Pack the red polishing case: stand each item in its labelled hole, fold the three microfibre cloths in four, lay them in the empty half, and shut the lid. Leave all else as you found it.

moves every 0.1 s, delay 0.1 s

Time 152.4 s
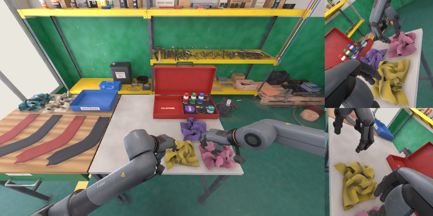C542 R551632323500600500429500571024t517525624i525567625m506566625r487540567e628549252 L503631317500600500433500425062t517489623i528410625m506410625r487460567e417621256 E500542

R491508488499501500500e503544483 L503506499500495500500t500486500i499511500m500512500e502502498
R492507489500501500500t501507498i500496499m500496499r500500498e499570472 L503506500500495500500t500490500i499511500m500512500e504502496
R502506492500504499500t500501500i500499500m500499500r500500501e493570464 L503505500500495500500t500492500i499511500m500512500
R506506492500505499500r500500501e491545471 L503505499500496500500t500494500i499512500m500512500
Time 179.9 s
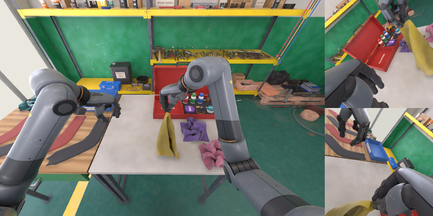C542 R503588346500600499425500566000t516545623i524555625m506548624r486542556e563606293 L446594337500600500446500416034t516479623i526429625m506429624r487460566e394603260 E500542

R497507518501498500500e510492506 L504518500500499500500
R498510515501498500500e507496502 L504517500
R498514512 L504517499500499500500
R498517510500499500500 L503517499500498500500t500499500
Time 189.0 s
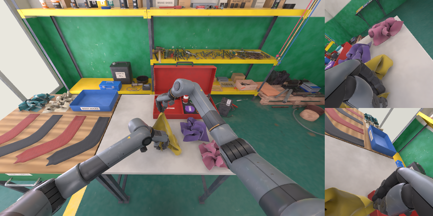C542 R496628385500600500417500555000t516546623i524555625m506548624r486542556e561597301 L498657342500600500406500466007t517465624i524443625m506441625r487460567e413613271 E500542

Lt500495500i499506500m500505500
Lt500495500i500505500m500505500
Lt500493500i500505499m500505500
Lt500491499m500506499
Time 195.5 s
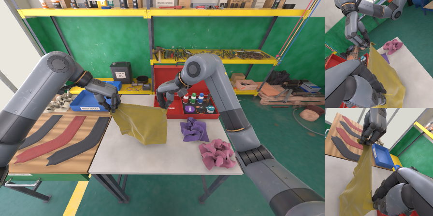C542 R501588348500600500417500555000t516546623i524555625m506548624r486542556e573598298 L444588346500600500402500480000t516461625i524448625m506449625r486457556e388582274 E500542

hold
Rt503521490
hold
hold
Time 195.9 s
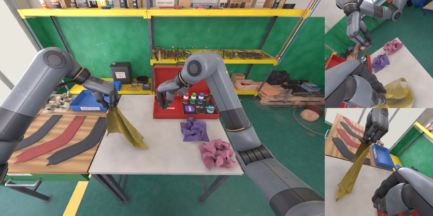C542 R501587348500600500417500555000t517547622i524554625m506548624r486542556e573598298 L443587347500600500402500480000t516461625i524448625m506450625r486457556e388582274 E500542

Rt502509496i499493497m500497497r500500501
Rt502508497r500500502
Rt502510496i499492497m500496497r500499503
Rt501510495r500501499
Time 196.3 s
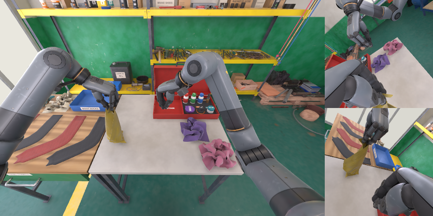C542 R501587348500600500417500555000t517547622i524555625m506549624r487542558e573598298 L444587347500600500402500480000t516461625i524448625m506450625r486457556e388582274 E500542

Rt500504497i500496498m500498499
Rt500498500i500499500m500501501
Rt500498500i500499500r500499501
Rr500499503
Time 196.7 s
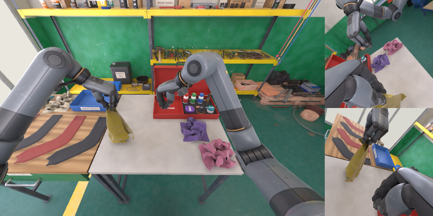C542 R501587348500600500417500555000t517545622i524556625m506550624r486543557e573598298 L444587347500600500402500480000t516461625i524448625m506450625r486457556e388582274 E500542

Rm500501500r500499503
Rr500499503
hold
hold
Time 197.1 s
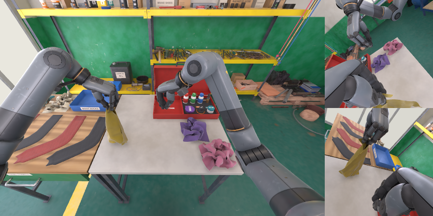C542 R501587348500600500417500555000t517545622i524555625m506550624r487542560e573598298 L444587347500600500402500480000t516461625i524448625m506450625r486457556e388582274 E500542

Rm500501501
hold
Rt500499499
hold
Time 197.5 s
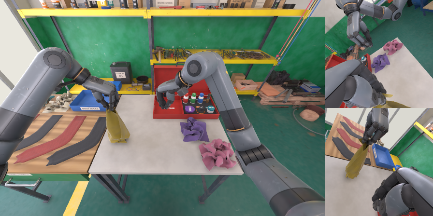C542 R501587348500600500417500555000t517544622i524555625m506550625r487541561e573598298 L444587347500600500402500480000t516461625i524448625m506450625r486457556e388582274 E500542

Rm500502500
hold
hold
hold
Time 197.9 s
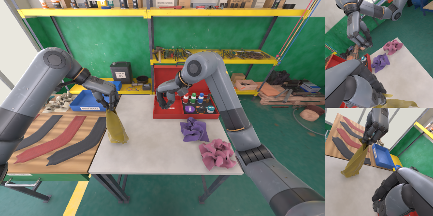C542 R501587348500600500417500555000t517543621i524555625m506551624r487541561e573598298 L444587347500600500402500480000t516461625i524448625m506450625r486457556e388582274 E500542

hold
Rm500499500
Rt501501500
Ri500498499
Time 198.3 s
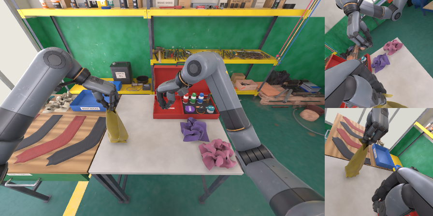C542 R501587348500600500417500555000t517543621i524555625m506551625r487541561e573598298 L444587347500600500402500480000t516461625i524448625m506450625r486457556e388582274 E500542

hold
hold
hold
Rm500499500
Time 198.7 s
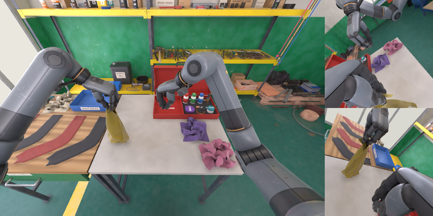C542 R501587348500600500417500555000t517543621i524554625m506551625r487541561e573598298 L444587347500600500402500480000t516461625i524448625m506450625r486457556e388582274 E500542

hold
Rt501502500
Rm500499499
hold
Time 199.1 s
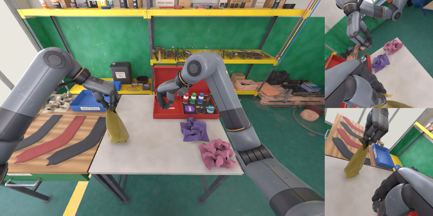C542 R501587348500600500417500555000t518543622i524555625m506551625r487541561e573598298 L444587347500600500402500480000t516461625i524448625m506450625r486457556e388582274 E500542

hold
hold
hold
Rm500498500
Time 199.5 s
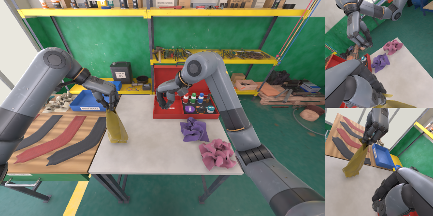C542 R501587348500600500417500555000t518543622i524555625m506551624r487541561e573598298 L444587347500600500402500480000t516461625i524448625m506450625r486457556e388582274 E500542

hold
Rm500498499
hold
hold
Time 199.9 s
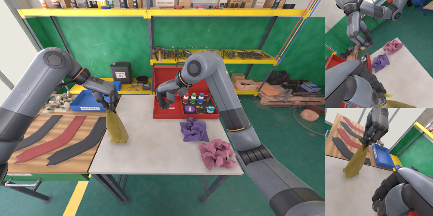C542 R501587348500600500417500555000t518543622i524555625m506550624r487541561e573598298 L444587347500600500402500480000t516461625i524448625m506450625r486457556e388582274 E500542

hold
hold
hold
hold
hold
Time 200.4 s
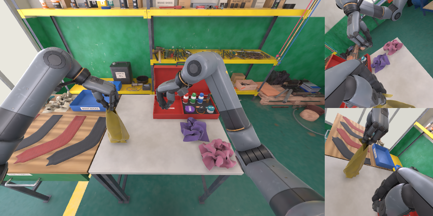C542 R501587348500600500417500555000t518543622i524555625m506550624r487541561e573598298 L444587347500600500402500480000t516461625i524448625m506450625r486457556e388582274 E500542

hold
hold
hold
hold
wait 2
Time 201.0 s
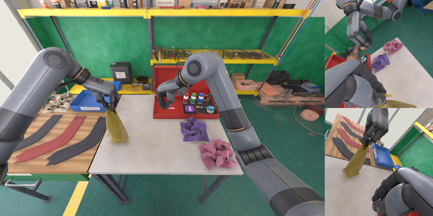C542 R501587348500600500417500555000t518543622i524555625m506550624r487541561e573598298 L444587347500600500402500480000t516461625i524448625m506450625r486457556e388582274 E500542

hold
hold
hold
hold
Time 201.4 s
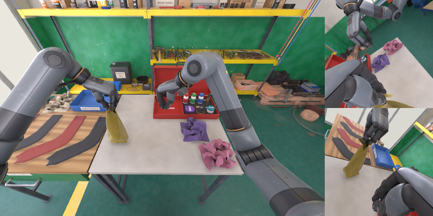C542 R501587348500600500417500555000t518543622i524555625m506550624r487541561e573598298 L444587347500600500402500480000t516461625i524448625m506450625r486457556e388582274 E500542

R499500500501499501500
R495499499502498503500
R490498497502496505500e502502498
R486497495503494507500i500498499e504502497
R482496494505492510500e504505495
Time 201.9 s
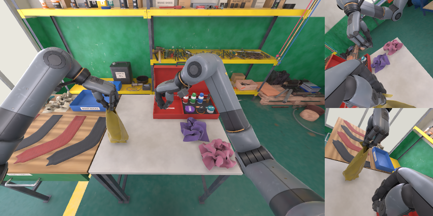C542 R497587347493600503414492550000t518543622i524555625m506550624r487541561e574599297 L444587347500600500402500480000t516461625i524448625m506450625r486457556e388582274 E500542

R479495492506491512500e504506494
R477493489506490515500e505507492
R474489486506490518500e506508491
R473485484506490520500e506508490
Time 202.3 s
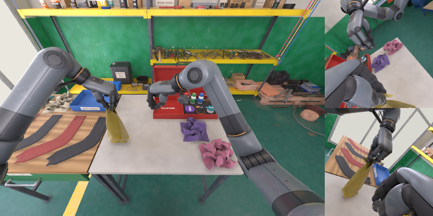C542 R487583343474596509411472537000t518543622i524555624m506550624r487541561e576602294 L444587347500600500402500480000t516461625i524448625m506450625r486457556e388582274 E500542

R474482483505491523500e506509489
R476477481504492525500e507510487
R479473481503494527500i500497500e507511486
R484470483502497529500e507511485
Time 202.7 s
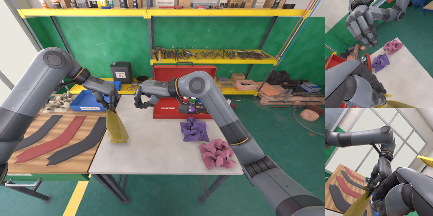C542 R474572333437577508426437523000t518543622i524555625m506550624r487541561e579605289 L444587347500600500402500480000t516461625i524448625m506450625r486457556e388582274 E500542

R490469487499499530500e508512484
R497468492496502531500e507511483
R504470500494506531500t501503500i500498499e507511482
R510474507491510529500e507510481
